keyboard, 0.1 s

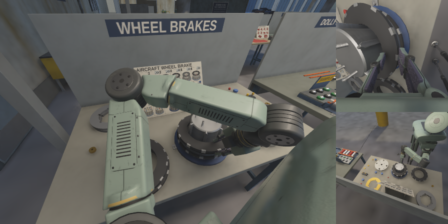R 202 405 275, -13 91 40, 27 42 -86, 33. Base. Head -34 40. Camera 508, 0 64 77, 100 0 0

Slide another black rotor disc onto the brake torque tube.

> d1 f3 x2
